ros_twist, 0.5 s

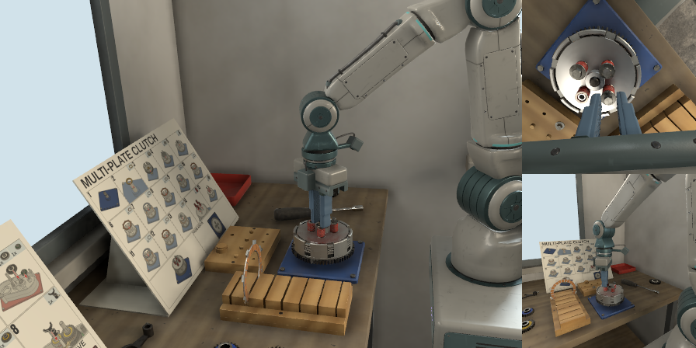R 397 91 930, 0 0 -100, -76 65 0, 18. Base. Camera 230 1056 1402, 27 -90 -35, -96 -26 -6

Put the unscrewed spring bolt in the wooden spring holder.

twist: {linear: {x: 0.000, y: 0.000, z: 0.001}, angular: {x: -0.01, y: 0.01, z: 0.08}}
gripper: {position: 0.000}
cmd_vel: {linear: {x: 0.000, y: 0.000}, angular: {z: 0.000}}
